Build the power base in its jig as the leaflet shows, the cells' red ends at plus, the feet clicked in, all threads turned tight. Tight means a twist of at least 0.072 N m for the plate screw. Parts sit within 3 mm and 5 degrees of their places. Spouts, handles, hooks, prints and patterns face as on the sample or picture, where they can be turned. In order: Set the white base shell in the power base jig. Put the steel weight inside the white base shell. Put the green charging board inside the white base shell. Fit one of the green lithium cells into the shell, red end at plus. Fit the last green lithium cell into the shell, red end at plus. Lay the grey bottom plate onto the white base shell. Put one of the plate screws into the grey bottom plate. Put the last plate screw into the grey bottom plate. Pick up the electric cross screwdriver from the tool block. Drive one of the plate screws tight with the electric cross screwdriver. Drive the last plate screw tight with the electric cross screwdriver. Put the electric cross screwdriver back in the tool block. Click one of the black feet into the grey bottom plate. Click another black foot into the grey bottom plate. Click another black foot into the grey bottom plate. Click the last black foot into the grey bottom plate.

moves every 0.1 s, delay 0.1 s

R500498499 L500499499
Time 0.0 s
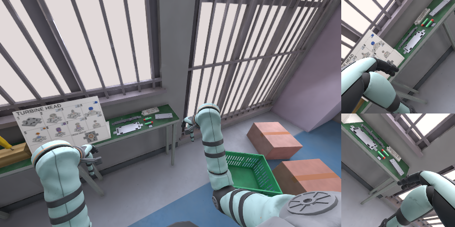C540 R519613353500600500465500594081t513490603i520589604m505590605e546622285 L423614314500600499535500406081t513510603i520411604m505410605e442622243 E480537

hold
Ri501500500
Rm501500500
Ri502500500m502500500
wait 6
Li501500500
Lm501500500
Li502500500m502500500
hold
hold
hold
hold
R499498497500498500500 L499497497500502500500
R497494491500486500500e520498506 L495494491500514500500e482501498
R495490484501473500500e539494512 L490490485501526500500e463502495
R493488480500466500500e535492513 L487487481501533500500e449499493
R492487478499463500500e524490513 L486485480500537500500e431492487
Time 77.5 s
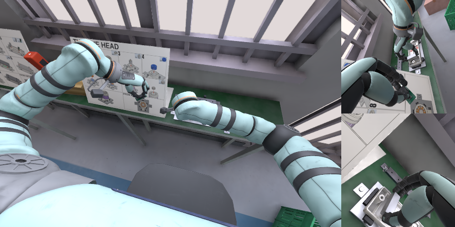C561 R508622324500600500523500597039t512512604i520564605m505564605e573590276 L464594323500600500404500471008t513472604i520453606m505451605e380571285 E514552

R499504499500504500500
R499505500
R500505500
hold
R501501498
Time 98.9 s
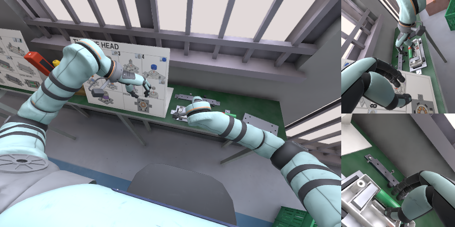C561 R519624326502600508524492597022t513522605i520557606m506557605e579597267 L465594323501600500404501472023t513478604i520443605m506443605e386581284 E514552

R500491500491500503500i500493500m500495500
Rt500505499i500494499m500494499
Ri500496499m500497499
R501499498t501515495i498492497m499492497
R501501498t500502500i500499500m500497500
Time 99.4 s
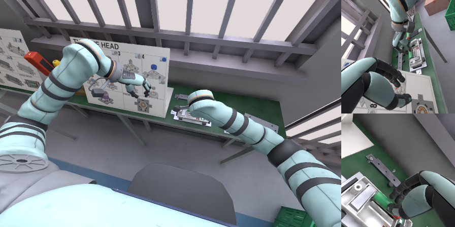C561 R519623325500600500524500597004t513532603i520547605m505549605e578597268 L465594323501600500404501472023t513478604i520443605m506443605e386581284 E514552

R501503499t501510496i499495498m500494498
R500505499t499495502i501502501m500501501
R500507499t500501500i500499500m500499500
R501509499
R501509499
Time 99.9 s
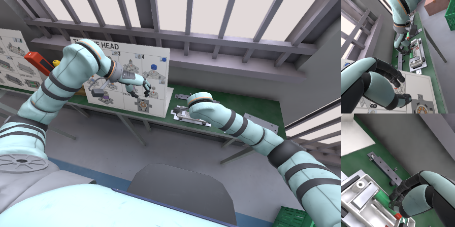C561 R519625326500600500524500597000t513534603i520545605m505545603e578597268 L465594324501600500404501472023t513478604i520443605m506443605e386581285 E514552

R501511498e503499500
R501513499
R501513499
hold
hold
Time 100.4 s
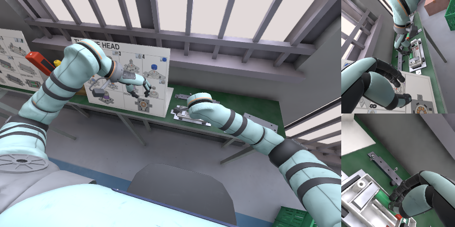C561 R519626327500600501524499597000t513533603i519545604m505544602e579597269 L465594324501600500404501472023t513478604i520443605m506443605e386582286 E514552

hold
R501503498t501502499i500502500m500503502
R504493498t500495501i501508501m500509503
R516485497t500486501i501514501m500515503
R529481494t500484501i500515500m500514501
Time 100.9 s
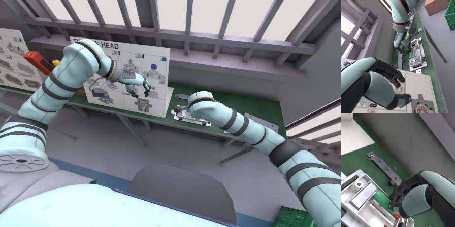C561 R522622325500600499524501597010t513529604i520552605m505552605e581596266 L465594323501600500404501472023t513478604i520443605m506443605e386581284 E514552

R541486491i500510500
R550494490t500494500e542489479
R554498491m500502500
R553500492
R546504493
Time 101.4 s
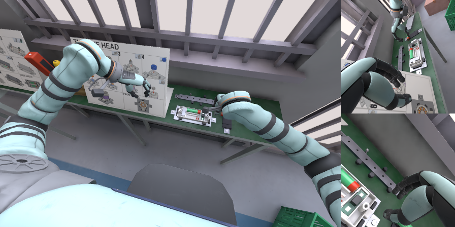C561 R548620321499600500524500597032t513517604i520561605m505561605e602591255 L464594324501600500404501472023t513478604i520443605m506443605e385581284 E514552

R537508494
R523511496
R510513498
R503509499
hold
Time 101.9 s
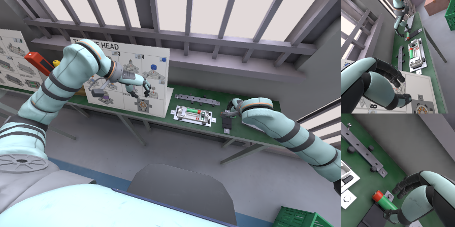C561 R559626320500600500524500597032t513517604i520561605m505562605e609590246 L465594324501600500404501472023t513478604i520443605m506443605e385581285 E514552

hold
R500499499
R500500499
R500505499
R500510500
R500507500
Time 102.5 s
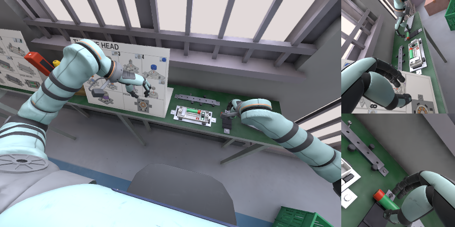C561 R559628320500600500524500597032t513517604i520561605m505562605e608591246 L465594324501600500404501472023t513478604i520443605m506443605e386581285 E514552

hold
hold
Rt500503500i500498500m500498500
Rt500505500i500495500m500496500
Rm500496500
Rt500504500i500495500m500496500
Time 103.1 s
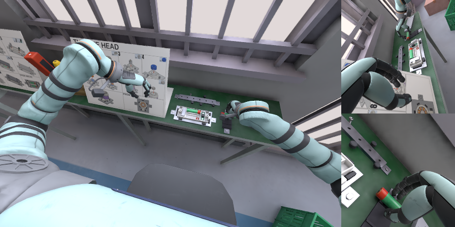C561 R559629320500600500524500597025t513521604i520558605m505559605e608591246 L465594324501600500404501472023t513478604i520443605m506443605e386581284 E514552

Rt500504500i500495500m500496500
Ri500495500m500496500
Rt500503500i500495500m500496500
Rt500503500i500495500m500496500
Rt500504500i500499500m500496500
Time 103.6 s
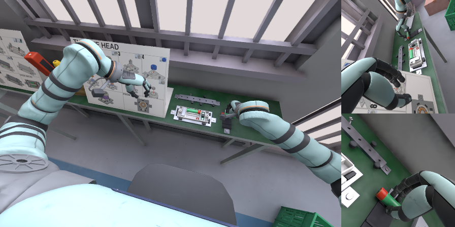C561 R559629320500600500524500597015t513525604i520552606m505553605e608591246 L465594324501600500404501472023t513478604i520443605m506443605e386581284 E514552

Rt500499500m500495500
Rt500502499i499497499m500499499
Rt500507498i499494499m500498499
hold
Rm500498499
hold
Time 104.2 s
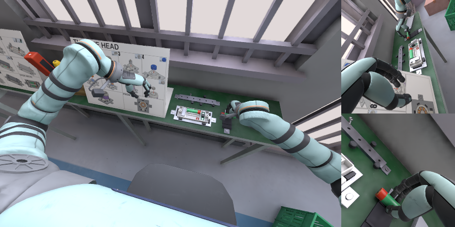C561 R559629320500600500524500597014t513525604i520551606m505552605e608591246 L465594324501600500404501472023t513478604i520443605m506443605e386581284 E514552

hold
R500490499500496500500
R500480499501490500500
R500477499501479500500
R498479498501469500500
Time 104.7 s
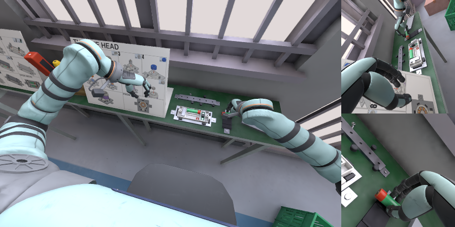C561 R559624320500600500513500599013t512525604i520551606m505552605e612586245 L465594323501600500404501472023t513478604i520443605m506443605e386581284 E514552

R495483498501464500500
R490487499501463501500
R484490499502463501500t502507498m500497499
R479494498502463501500
R477496498501463502500
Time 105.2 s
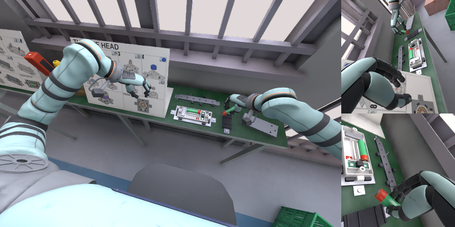C561 R554617320499600503448497585013t512526604i520551606m505552605e617576247 L464594324501600500404501472023t513478604i520443605m506443605e385581285 E514552

R477497498501463502500
R477498498501462502500
R477498498500463502500
R477498498500463501500e479506527
R477498498501463501500
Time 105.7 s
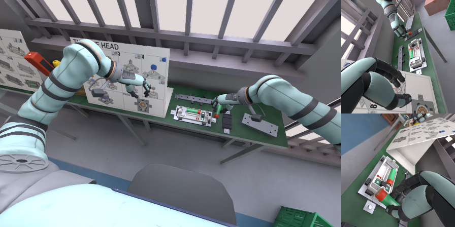C561 R541617319495600501405495531013t513526604i520551606m506551605e610576259 L464594323501600500404501472023t513478604i520443605m506443605e385581284 E514552

R477498498500463502500
R478498497500463502500
R477498497500463502500
R477499498499464501500
R478499498499464501500
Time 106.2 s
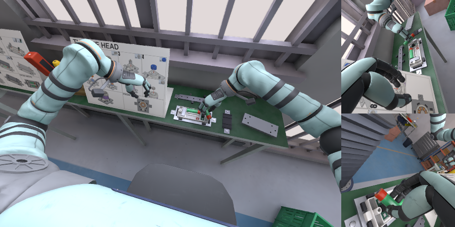C561 R528617318492600496408491461013t513526604i520551606m506551605e593575275 L464594323501600500404501472023t513478604i520443605m506443605e385581284 E514552

R479500498500463501500
R482503498500463501500
R485506498499464500500
R490509498499466500500
R495511499500470500500
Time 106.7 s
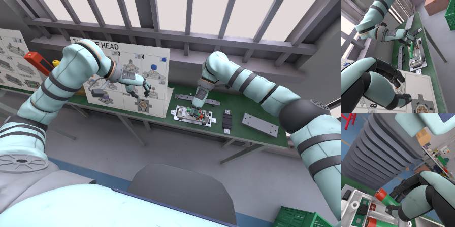C561 R518620317495599489455488411013t513526604i520551606m506551605e569570287 L465594323501600500404501472023t513478604i520443605m506443605e386581284 E514552

R499506499500481500500
hold
hold
R501499498
hold
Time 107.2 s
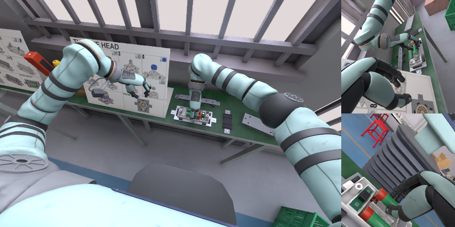C561 R518623317497599488477488404013t513526604i520551606m506551605e564570289 L465594323501600500404501472023t513478604i520443605m506443605e386581284 E514552

R499501499
R499504499
R500505499
R501504499
hold
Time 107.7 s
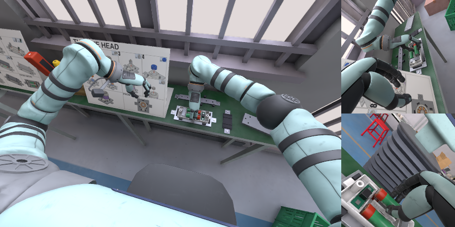C561 R517625317497599488477488404013t513526604i520551606m506551605e562571288 L465594323501600500404501472023t513478604i520443605m506443605e386581284 E514552

R501500498
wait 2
Rt501505499m500498499
Rt500502500i500499500m500499500
Rt500499500i500501500m500501500
Rt500499500i500502500m500502500
Rt500498500i500502500m500502500
Rt500497500i500503500m500503500
Rt500496500i500504500m500504500
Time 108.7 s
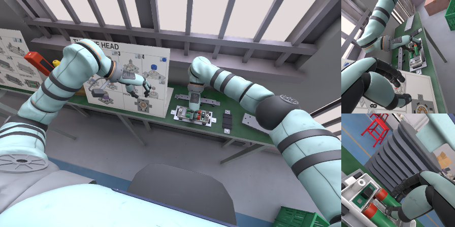C561 R517626317497599488476488404018t513523604i520553606m506553605e562571288 L465594323501600500404501472023t513478604i520443605m506443605e386581284 E514552

hold
Rt500499500i500504500
Rm500501500
hold
hold
hold
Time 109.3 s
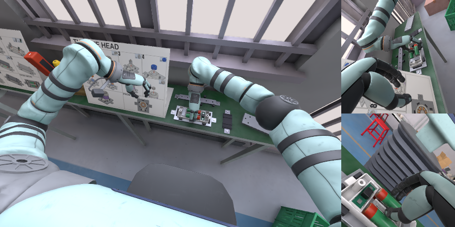C561 R517626317497599488476488404024t513521604i520558606m506557605e562571288 L465594323501600500404501472023t513478604i520443605m506443605e386581284 E514552

hold
R500492498507501498500t500502500i500494499m500498500
R500487497513501497500t500505500i500492499m500496500
R501490496509500498500i500492499
Rt500504500i500494500m500496500
Rt500504500i500496500m500496500
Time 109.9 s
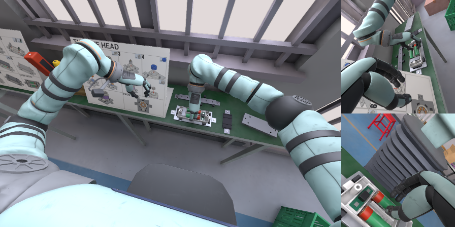C561 R517623317501600500476501403013t513526604i520550605m506553605e568571288 L465594323501600500404501472023t513478604i520443605m506443605e386581284 E514552

Rm500496500
R500501499t500504500m500496500
R501503499t500501500m499500500
R501505498t501509497i499495498m499496498
R501506498t500501500i500499500m500498500
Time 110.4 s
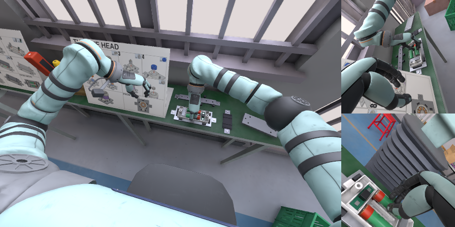C561 R517624317501600500476500403005t513530604i520547605m505549605e568572287 L465594323501600500404501472023t513478604i520443605m506443605e386581284 E514552

R501508499t500506498i499497499m500497499
R501510499
R501511499
R501511499
hold
